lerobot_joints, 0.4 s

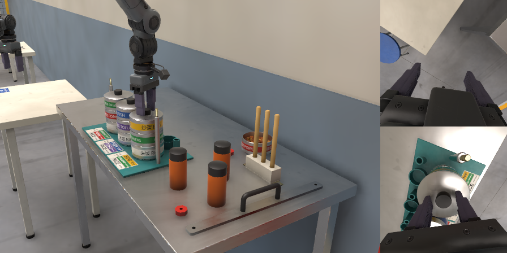R joints 76 108 -125 105 -42 -7 -11, 142 -598 176, 0 0 -100, -100 -6 0, 49. L joints -29 -5 10 128 4 -99 -15, 257 296 179, 0 0 -100, 0 -100 0, 94. Torso joints 681. Base. Camera -748 -1339 583, 78 50 -38, 54 -84 0
{"right_j1.pos": 76.2, "right_j2.pos": 108.4, "right_j3.pos": -125.4, "right_j4.pos": 104.9, "right_j5.pos": -41.8, "right_j6.pos": -6.8, "right_j7.pos": -11.4, "right_grip.pos": 52, "left_j1.pos": -29.1, "left_j2.pos": -4.7, "left_j3.pos": 9.7, "left_j4.pos": 128.3, "left_j5.pos": 4.1, "left_j6.pos": -98.9, "left_j7.pos": -14.7, "left_grip.pos": 100, "t1.pos": 681.2, "forward.pos": 0.0, "left.pos": 0.0, "turn_left.pos": 0.0}

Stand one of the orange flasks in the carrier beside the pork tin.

{"right_j1.pos": 75.6, "right_j2.pos": 110.6, "right_j3.pos": -122.5, "right_j4.pos": 105.8, "right_j5.pos": -44.2, "right_j6.pos": -6.4, "right_j7.pos": -12.4, "right_grip.pos": 52, "left_j1.pos": -29.1, "left_j2.pos": -4.7, "left_j3.pos": 9.6, "left_j4.pos": 128.3, "left_j5.pos": 4.1, "left_j6.pos": -98.9, "left_j7.pos": -14.7, "left_grip.pos": 100, "t1.pos": 681.2, "forward.pos": 0.0, "left.pos": 0.0, "turn_left.pos": 0.0}
